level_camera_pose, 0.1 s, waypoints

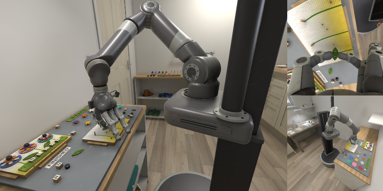R -191 333 540, 0 100 0, 81 0 -59, 13, tips 0 -19 157, 30 109 170, 0 18 159, -30 110 167. Base. Camera 401, -2 32 95, 100 5 0
R452583385500600500581500441013t500500500i500500500m500500500r500500500 B500500500

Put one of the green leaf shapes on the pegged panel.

R452587388500600500580500439000t500504499m500495498r500499500
